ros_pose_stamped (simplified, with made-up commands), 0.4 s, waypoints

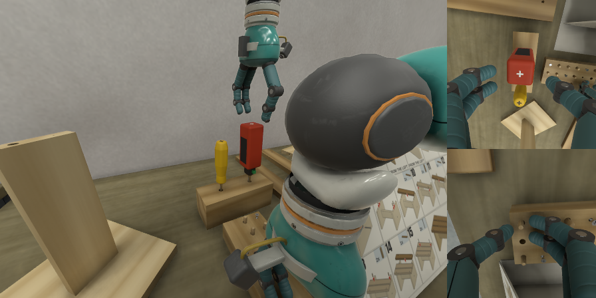R 308 -81 816, 0 -1 -100, 92 39 0, 18, tips 0 -18 145, 12 17 146, -12 16 146. L 558 -67 1017, 8 -1 -100, -89 -46 -6, 61, tips 0 40 145, 12 -39 147, -12 -39 147. Base. Head 0 22. Camera 201 0 1070, 93 0 -38, 0 -100 0
right_pose: {position: {x: 0.3076, y: -0.0810, z: 0.8156}, orientation: {x: 0.551, y: 0.834, z: -0.003, w: 0.002}}
right_gripper: {position: 0.0181}
right_thumb: {thumb_x: 0.0000, thumb_y: -0.0184, thumb_z: 0.1451}
right_index: {index_x: 0.0115, index_y: 0.0172, index_z: 0.1462}
right_middle: {middle_x: -0.0115, middle_y: 0.0164, middle_z: 0.1461}
left_pose: {position: {x: 0.5577, y: -0.0665, z: 1.0171}, orientation: {x: -0.853, y: 0.520, z: -0.034, w: 0.017}}
left_gripper: {position: 0.0613}
left_thumb: {thumb_x: 0.0000, thumb_y: 0.0395, thumb_z: 0.1455}
left_index: {index_x: 0.0115, index_y: -0.0388, index_z: 0.1468}
left_middle: {middle_x: -0.0115, middle_y: -0.0389, middle_z: 0.1468}
base: {forward: 0.0000, left: 0.0000, turn_left: 0.000}
head: {pan: 0.002, tilt: 0.385}

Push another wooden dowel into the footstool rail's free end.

right_pose: {position: {x: 0.3076, y: -0.0790, z: 0.8156}, orientation: {x: 0.551, y: 0.834, z: -0.003, w: 0.001}}
right_gripper: {position: 0.0106}
right_thumb: {thumb_x: 0.0000, thumb_y: -0.0144, thumb_z: 0.1451}
right_index: {index_x: 0.0115, index_y: 0.0132, index_z: 0.1462}
right_middle: {middle_x: -0.0115, middle_y: 0.0130, middle_z: 0.1461}
left_gripper: {position: 0.0620}
left_thumb: {thumb_x: 0.0000, thumb_y: 0.0394, thumb_z: 0.1450}
left_index: {index_x: 0.0115, index_y: -0.0393, index_z: 0.1470}
left_middle: {middle_x: -0.0115, middle_y: -0.0393, middle_z: 0.1471}
